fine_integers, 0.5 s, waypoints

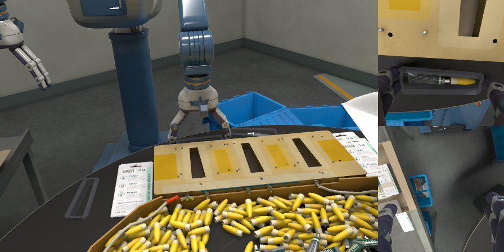R 642 -83 181, 0 -1 -100, 1 100 -1, 126, tips 0 -75 146, 12 74 147, -12 74 147. L 637 351 19, 0 0 -100, 18 -98 0, 116, tips 0 68 146, 12 -66 147, -12 -66 147. Camera 1341 406 460, -86 -10 -49, -9 100 -5
64241,-8264,18060,-178,-31409,102,12610,0,-7488,14559,1152,7364,14674,-1152,7364,14674,63682,35062,1923,-31266,-2832,-11,11648,0,6783,14555,1151,-6579,14673,-1152,-6572,14675

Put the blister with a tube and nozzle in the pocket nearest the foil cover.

64240,-8271,18066,-180,-31421,90,12610,0,-7488,14559,1151,7364,14674,-1152,7364,14674,63708,35068,1766,-31264,-2826,-33,10137,0,6177,14702,1151,-5991,14775,-1152,-6083,14777
